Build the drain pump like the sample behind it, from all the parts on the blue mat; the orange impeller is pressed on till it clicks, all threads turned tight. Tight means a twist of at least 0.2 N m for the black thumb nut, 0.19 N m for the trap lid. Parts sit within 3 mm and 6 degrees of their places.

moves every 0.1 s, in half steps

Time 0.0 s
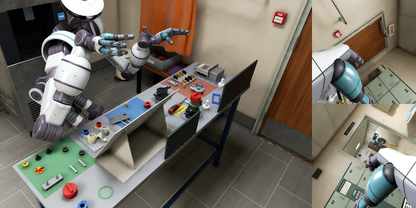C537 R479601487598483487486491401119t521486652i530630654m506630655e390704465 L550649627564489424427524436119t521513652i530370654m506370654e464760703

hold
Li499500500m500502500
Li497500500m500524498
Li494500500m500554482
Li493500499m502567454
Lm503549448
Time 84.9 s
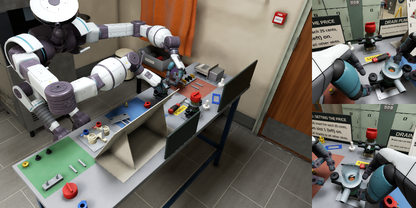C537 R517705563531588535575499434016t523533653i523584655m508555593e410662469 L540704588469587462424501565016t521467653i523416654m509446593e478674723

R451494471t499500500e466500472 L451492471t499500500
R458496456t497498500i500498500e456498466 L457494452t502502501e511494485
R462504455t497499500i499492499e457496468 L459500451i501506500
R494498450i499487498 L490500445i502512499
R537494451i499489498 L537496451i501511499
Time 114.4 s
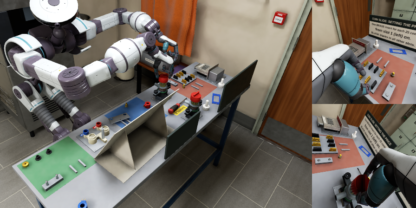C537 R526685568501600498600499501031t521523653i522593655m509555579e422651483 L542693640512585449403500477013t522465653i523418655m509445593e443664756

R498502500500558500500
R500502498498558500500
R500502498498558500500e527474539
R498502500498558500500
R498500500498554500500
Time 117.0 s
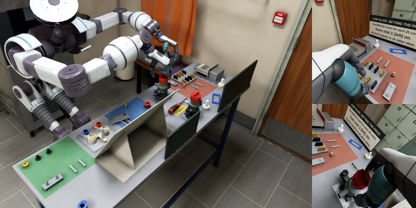C537 R521686568501600498598499481044t521517653i522609655m509554592e422648483 L542693641512585449403500477013t522465653i523418655m509445593e443664756

R518502441i499486499e481504477
R577498469i500490499m500500501e521502524
R568502523i500499500
R524506566i500502501
R517502582i500503501
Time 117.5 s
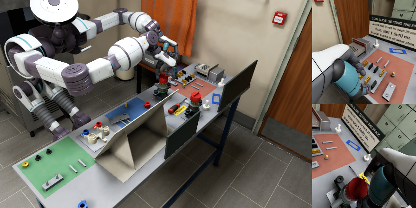C537 R529686567500600498598500481046t514509653i521597655m509554593e425648486 L542694640512585449403500477013t522465653i523418655m509445593e443664755

R527502580t509508500e544492562
R480504561t508514501i500501500e515492523
R421504533t505513500e483490479
R432502477t501503500
R477496431t498499500
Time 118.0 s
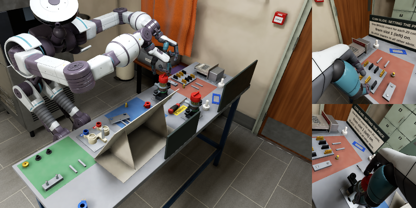C537 R521686575501600498598498481038t524521653i524605655m509554593e426647489 L542693641512585449403500477013t522465653i523418655m509445593e443664756

R484502413t498497500
R471502418t498498500i498489499e451506441
R518500441i499487500e484500481
R579496469i500490500e524500528
R570500522i500499500e538498545
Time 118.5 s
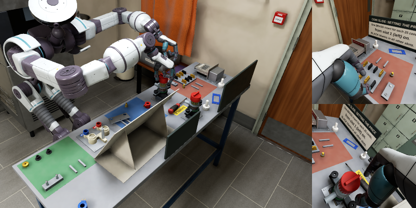C537 R529685559500600499598499480036t521518653i521595655m509554593e421649482 L542692640512585449403500477013t522465653i523418655m509445593e443664755

R524506566i500502500e536494546
R515506583i500503500e540496553
R525502581t510507501i500502500e543496560
R480504561t509513501e517498525
R423504534t506513500e483496477
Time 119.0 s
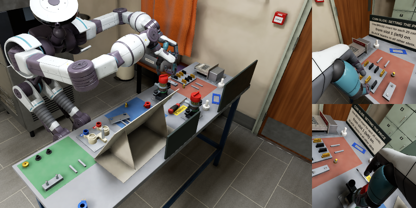C537 R527687578500600498598500481038t523518654i521598655m509554593e430648493 L543694641512585449403500477013t522465653i523418655m509445593e443664756

R434500479t501503500e465500452
R475498432t498499500e466504454
R484500413e456506444
R473502418t498498500i498489500
R518500441i499486500
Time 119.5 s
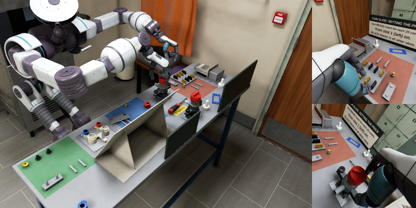C537 R520687563501600498598499481039t522519653i521603655m509554593e419648480 L543694640512585449403500477013t522465653i523418655m509445593e443663756

R580498463i500490500e521508522
R581500485i500499500e527498531
Ri500502500e513500516
R506500499i500503500
Ri500502500
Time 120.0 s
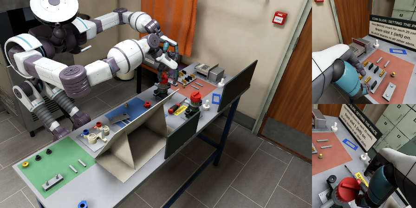C537 R531687558500600498598500481038t520517653i521597655m509554593e423649484 L542693640512585449403500477013t522465653i523418655m509445593e443664756

Rt502502500
hold
R505502503
hold
R500498502
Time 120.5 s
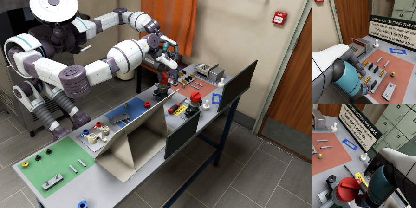C537 R531687558500600498598499481038t521517653i521598655m509554593e423650484 L542693640512585449403500477013t522465653i523418655m509445593e443664756

Rt501501500
hold
hold
R489500537
R485500573
R509500590t505501500e540490555
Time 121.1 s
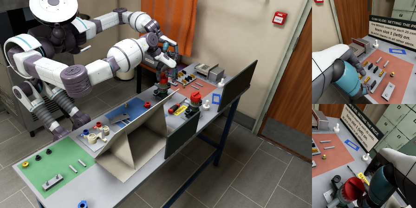C537 R529687564500600498598499481043t514512653i521598655m509554593e425649486 L542693639512585449403500477013t522465653i523418655m509445593e443664755

R530500586t510507500e544488564
R483502563t509513500e515492523
R421502533t505512500e483490479
R430502476t500502500
R475494432t497499500
